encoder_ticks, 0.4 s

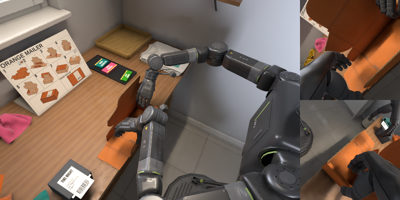R joints 84 25 -94 64 113 -67 -72, 544 -97 94, 11 -14 -98, -22 96 -16, 48, tips 15 16 124, 21 79 125, 3 77 125, -12 76 122, -29 77 110. L joints 72 40 -79 108 44 -82 56, 499 150 120, -3 16 -99, -99 15 6, 71, tips 15 -4 124, 21 -90 125, 4 -90 125, -12 -90 122, -28 -92 108. Torso joints 346. Base. Camera 272 552 856, 25 -64 -73, -88 -47 10
3008,2333,973,2781,3334,1290,1229,48,15,16,124,21,79,125,3,77,125,-12,76,122,-29,77,110,2868,2502,1153,3280,2545,1115,2685,71,15,-4,124,21,-90,125,4,-90,125,-12,-90,122,-28,-92,108,346,0,0,2048

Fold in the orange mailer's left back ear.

2979,2349,1002,2825,3338,1410,1352,62,15,8,124,21,86,125,4,86,125,-13,86,122,-28,88,110,2879,2492,1152,3045,2646,1218,2513,71,15,-4,124,21,-89,125,4,-90,125,-12,-90,122,-28,-92,108,346,0,0,2048
